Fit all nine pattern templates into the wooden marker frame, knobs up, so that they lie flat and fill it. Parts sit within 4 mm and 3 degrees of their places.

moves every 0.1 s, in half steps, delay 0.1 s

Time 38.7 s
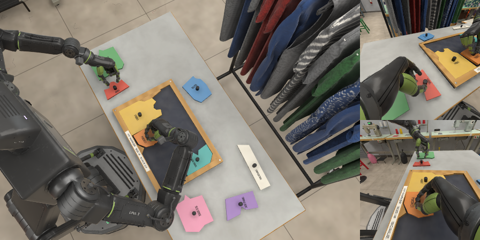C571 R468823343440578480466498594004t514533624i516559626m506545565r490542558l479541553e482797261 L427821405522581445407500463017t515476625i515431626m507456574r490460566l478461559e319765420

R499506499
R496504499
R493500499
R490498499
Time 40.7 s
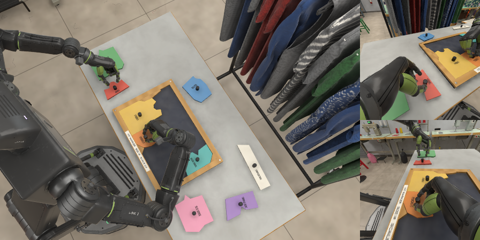C571 R466826343440578480466498594011t516528624i516563625m506545565r490542558l479541553e481799261 L427821405522581445407500463017t515476625i515431626m507456574r490460566l478461559e319765420

Rm500500504l500499502
Ri500501500m500501504r500497504l501498503
Rm500501503l501498503
Rr500498503l501499503
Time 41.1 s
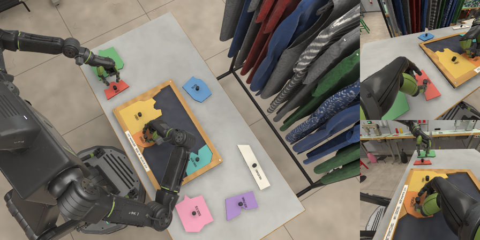C571 R466826343440578480466498594013t516527624i515566626m507545570r490540562l479539556e481799261 L427821405522581445407500463017t515476625i515431626m507456574r490460566l478461559e319765420

Rm500500502r500500502l500500502
Rl500500502
R500490497t500497501i500503500m500500501r500501501 L501504496
R500474497m500499501r500501501 L503514491
R506456497500506500500r500501501l500500501 L504522490
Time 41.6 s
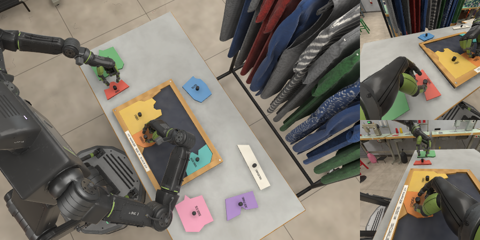C571 R466826343440578480466498594014t516527624i515567626m507545572r490539564l479539559e481798260 L427822405522581445407500463017t515476625i515431626m507456574r490460566l478461559e319765420

R515444495500520500500m500499501r500501501 L505522488500498500500
R525452491500530500500m500499501 L504520487
R529474489501532501500 L502514489
R531488490500534503500 L501508493t500493500i500506500
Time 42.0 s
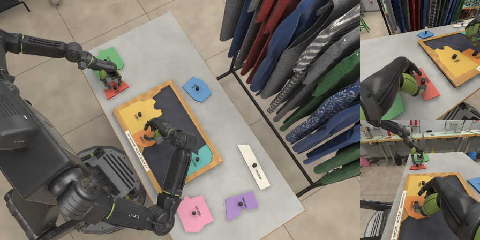C571 R469816343438578488479498598017t515524625i515569626m507544574r490540566l478539560e483795256 L428827402523581445407500462017t515476625i515431626m507456574r490460566l478461559e321768420

R529494492499534501500
R527496492500532500500 Lt500493500i500507500
R522496494500528500500 Lt500494500i501507500
R517496494500522500500 Lt500494500i501507500
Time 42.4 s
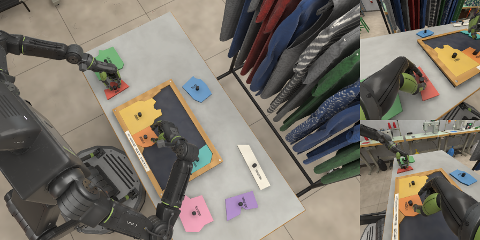C571 R476814342437577504504498600017t515524625i515569626m507543574r490540566l478539560e481794247 L428828402523581445408500462008t515469625i515437626m507456574r490460566l478461559e321769420

R511496494500514500500 Lt500496499i500503499
R506498497500508500500 Lt501494498i501506498
Lt501492497i502508497m500500497r500500497l501500497
R499498499
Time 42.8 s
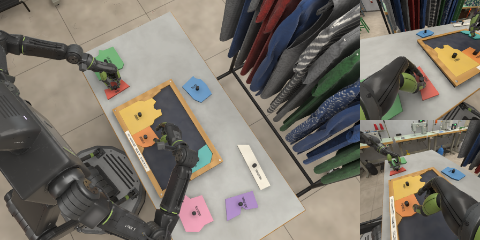C571 R479814342438577512516498599017t515524625i515569626m507543574r490540566l478539560e480793243 L428828402523581445408500462004t515467625i515440626m507456574r490460566l478461559e321769420

Li501509498m500500497r500500497
Lm500500497r500500497l500500498
hold
Lt501492498m500500497r500499497l500499498
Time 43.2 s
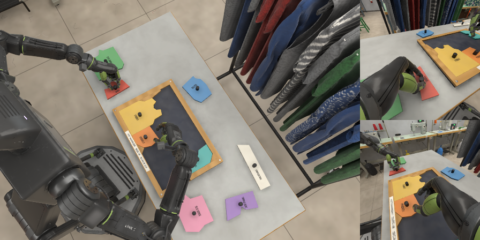C571 R479814342438577512517498599017t515524625i515569626m507543574r490540566l478539560e480793243 L428828402523581445408500462004t515467625i516441626m507456570r490460561l479461556e321769420

R501498499500504500500 L499490499
R507496496500510500500 L499478499m500500497l501499498
R514496494500518500500 L501458499
R521496492500526500500 L503436497500498500500r500499499l500499499
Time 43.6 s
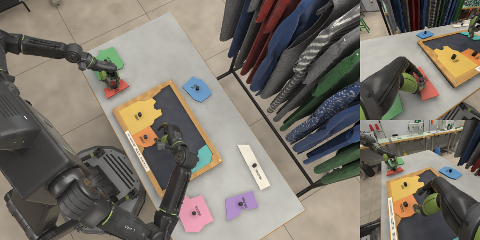C571 R480813341438577515522499598017t515524625i515569626m507543574r490540566l478539560e480793241 L428825402523581445408500462004t515467625i516441626m507456567r490459559l479460554e321768420

R527494492500532500500 L512434492500488500500
R528494491500534500500 L528448485500474500500
R529492492500536500500 L542468482500466500500
R529492492500538500500 L546486480500464500500
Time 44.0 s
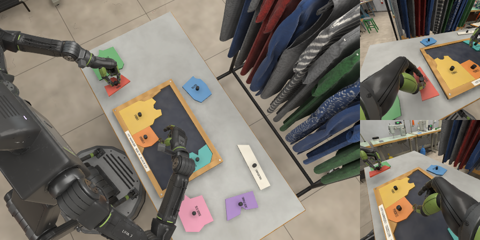C571 R486812340444577530545499589017t515524625i515569626m507543574r490540566l478539560e478791235 L433813400529581449413500450004t515467625i516441626m507456566r490458558l478459553e321765421

R529494492500538500500 L545496481500462500500
R528494493500536500500 L543498480500462500500
R528494493500536500500 L543496480501462499500
R527494492500538500500 L545498481501462499500e567564481
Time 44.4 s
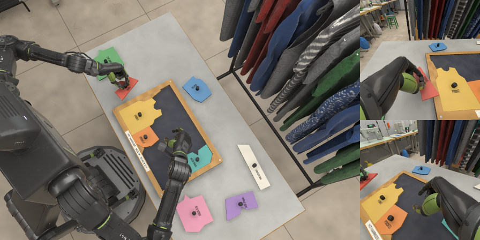C571 R493811340454577544568499573017t515524625i515569626m507543574r490540566l478539560e475790230 L444812396542581459430500428004t515467625i516441626m507456566r490458558l478459553e330777419

R527492492500538500500 L546498480500462500500e573562478
R528492493500536500500 L545498479500462500500e581560469
R527494495500536500500 L543498480500462500500
R525494493500536500500 L543498480500464500500
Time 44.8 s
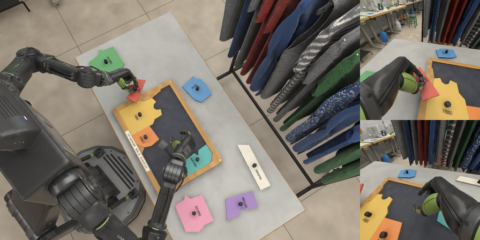C571 R501810339468577556586499551017t515524625i515569626m507543574r490540566l478539560e470793229 L454812392553580472454500411004t515467625i516441626m507456566r490458558l478459553e346791414

R527494495500538500500 L545498479501464499500
R525494496500538500500 L545498479503462500500
R525492496500536500500 L545498479501462501500
R527492495500536500500 L546498480500464500500e590514450
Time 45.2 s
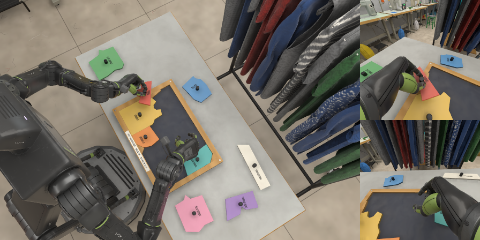C571 R507809338485576563597499524017t515524625i515569626m507543574r490540566l478539560e465800234 L465812389558580489481500402004t515467625i516441626m507456566r490458558l478459553e365801404

R525492496500536500500 L546500480500464500500e585506450
R524492498500538500500 L546498480500462500500e584500445
R525494496499538499500 L545498479500462500500
R525494496499536499500 L543496480500464500500
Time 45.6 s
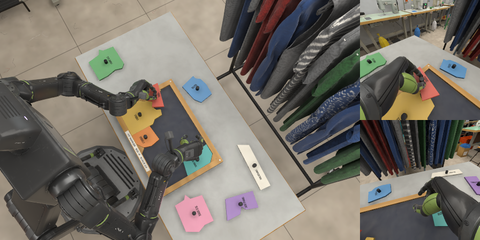C571 R515808337503576565600500496017t515524625i515569626m507543574r490540566l478539560e462807242 L476812385559581505509500400004t515467625i516441626m507456566r490458558l478459553e384803392

R524492498500534500500 L538510480500468500500e563484453
R520492499500530500500 L528532485500476500500e543480477
R514494500500524500500 L515540492501486499500e524486495
R507496501500516500500 L504532498e507494504
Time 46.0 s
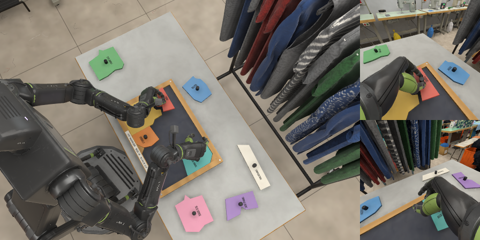C571 R521807336519576562596500472017t515524625i515569626m507543574r490540566l478539560e461811252 L484817382556581518531500405004t515467625i516441626m507456566r490458558l478459553e398800382

R501496501 L497520500e502496507
R500496500499502499500 L497510500e500494508
R499498499 Le503494506
R499498499500500500500
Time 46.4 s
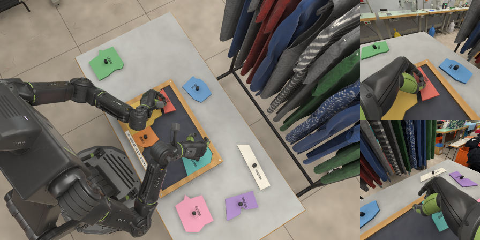C571 R522806336522576561594500466017t515524625i515569626m507543574r490540566l478539560e461812256 L484822382557580519532500405004t515467625i516441626m507456566r490458558l478459553e399798383

L497498500499500501500
hold
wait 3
R496496502 L496498502
hold
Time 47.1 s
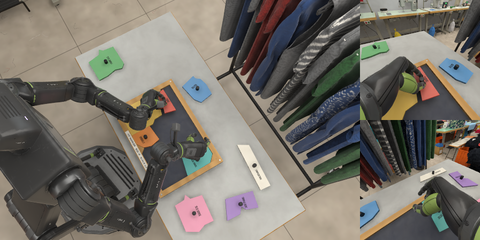C571 R522807336522576561594500467017t515524625i515569626m507543574r490540566l478539560e461812256 L484822382556581519532500405004t515467625i516441626m507456566r490458558l478459553e399798384

R496498502
hold
hold
L496500502503500500500
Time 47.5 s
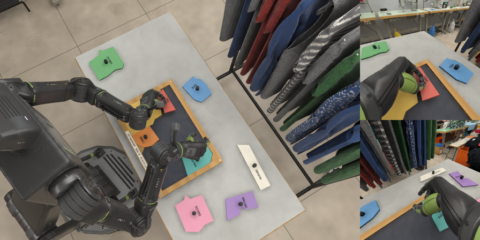C571 R522807336522576561594500467017t515524625i515569626m507543574r490540566l478539560e461812256 L484822382556581518532500405004t515467625i516441626m507456566r490458558l478459553e399798384

L494504503506500500500
L496506502
L497506500
L497506500
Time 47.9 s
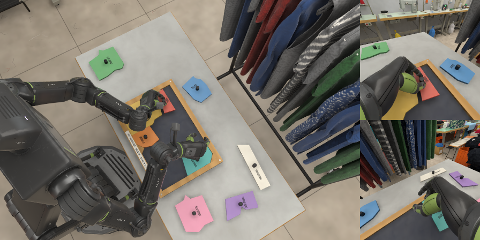C571 R522807336522576561594500467017t515524625i515569626m507543574r490540566l478539560e461812256 L483823382556580521532502405004t515467625i516441626m507456566r490458558l478459553e399798384

L497504500t502492498i501508497
L493502499
L489500498
L486498495
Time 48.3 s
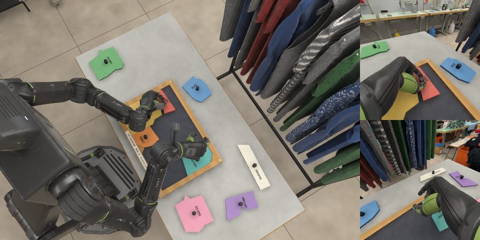C571 R522807336522576561594500467017t515524625i515569626m507543574r490540566l478539560e461812256 L483824382556580520532502405004t516467625i516441626m507456566r490458558l478459553e398799384

L484498496
L486500498
L492504500
L496506502
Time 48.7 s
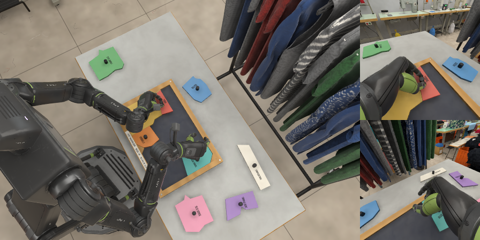C571 R522807336522576561594500467017t515524625i515569626m507543574r490540566l478539560e461812256 L480825381556580520531502405004t516467625i516441626m507456566r490458558l478459553e396800384

L497508500
hold
hold
hold
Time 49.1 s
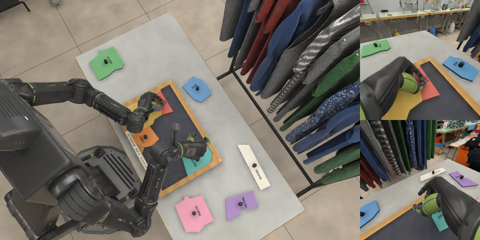C571 R522807336522576561594500467017t515524625i515569626m507543574r490540566l478539560e461812256 L481826381556580520531502405004t516467625i516441626m507456566r490458558l478459553e396801384

Lt500496499i501504499
Lt499500500i500501500
Lt500502500i500498500
Lt500504500i499496500
Lt500506499i499492499m500500502r500500502l500500501
L497498500t499504499m500501505r500500503l500500503
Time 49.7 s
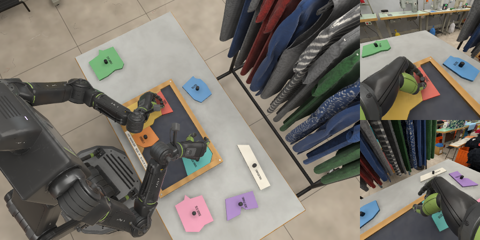C571 R522807336522576561594500467017t515524625i515569626m507543574r490540566l478539560e461812256 L480826381556580520532502405007t516470625i516439626m507456566r490458558l478459553e396801384

Li500496500r500500504l501502505
Lt499500500m499500505
Lt500499500i500501500m499500502r500500502l500501503
Lm500500502r500500502l500500502
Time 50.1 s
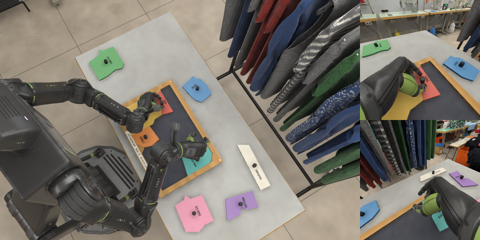C571 R522807336522576561594500467017t515524625i515569626m507543574r490540566l478539560e461812256 L480826381556580520532502405014t515474624i515432626m506457572r490458563l479461558e396801384

Lm500500502
hold
Lr500501501
L497490500t500503500i500498500
L497472500r500501501
R497498509500502500500 L486458509500498500500i500498500e506486517
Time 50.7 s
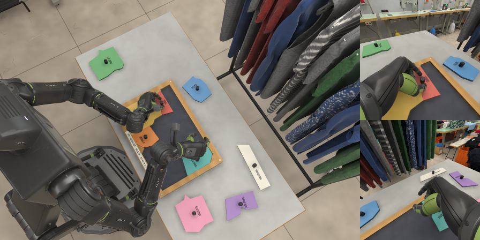C571 R522807336522576561594500467017t515524625i515569626m507543574r490540566l478539560e461812256 L480826381556580520532502405013t515473624i515433625m506457574r490459565l479461559e396801384

R495500523500504500500 L470450521500492500500e493496516
R494502541500506500500 L453456533499488499500e466538471
R494506562500508500500 L435474546499482499500e443566441
R493510581500512500500 L417492557500476500500e434562441
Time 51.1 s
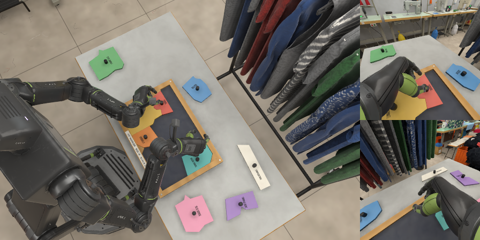C571 R522807341523576560593500464017t515524625i515569626m507543574r490540566l478539560e461813261 L475816385555580523536501407017t515476624i515431625m506457574r490460566l479461559e393803383

R492512591501514499500 L414500560501474499500e439544457
R492512599501514499500e509488590 L416502561501474499500e444534469
R491512601500514500500e534472581 L417500559503474500500e448526476
R492512599499516499500e545460578 L416500558503474500500e450520483
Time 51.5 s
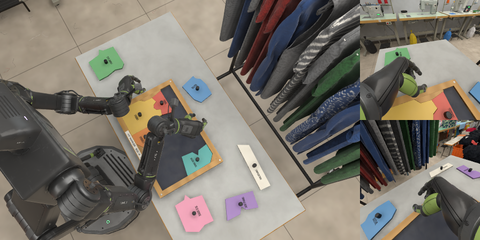C571 R521810361529576558589500455017t515524625i515569626m507543574r490540566l478539560e462812281 L457815399551580532552500415017t515476624i515431625m506457574r490460566l479461559e380813374

R494512598501516499500e526460587 L416498558501476499500e453516489
R493512595501514499500e499466595 L416498561500476500500e454512493
R492514594500514500500e482466595 L416498561500474500500e459508497
R492518582500512500500e482464584 L419500558501474499500e460506501
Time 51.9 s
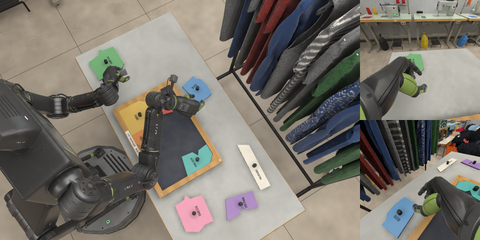C571 R520814383537575554583499445017t515524625i515569626m507543574r490540566l478539560e466804300 L438815412544580541567500426017t515476624i515431625m506457574r490460566l479461559e369817371

R493526557501508501500e493470554 L419500558501476499500
R497528530501504501500e505478527 L423504554500476500500
R500522511e509488508 L436514545500480500500
R499512501500500500500e507494501 L454520531501486501500
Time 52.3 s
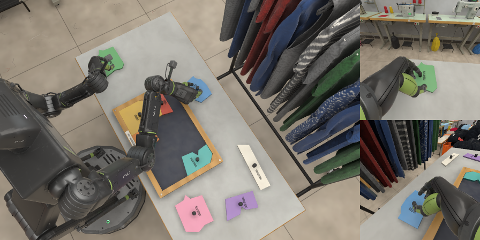C571 R519819396540575552579500439017t515524625i515569626m507543574r490540566l478539560e465797313 L420816426537580548580499440017t515476624i515431625m506457574r490460566l479461559e359818372

R500504497 L472520518501492501500
L487516505500496500500
L496510499500498500500
hold
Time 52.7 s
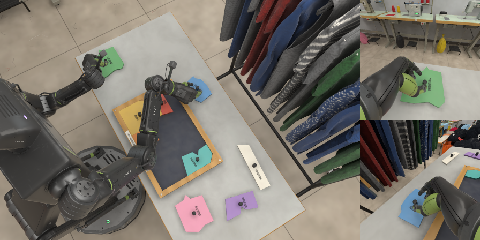C571 R519821397540575552579500439017t515524625i515569626m507543574r490540566l478539560e466797313 L413821431533580550584500445017t515476624i515431625m506457574r490460566l479461559e354818372

hold
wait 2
R500498497
R501498496 L503496497
hold
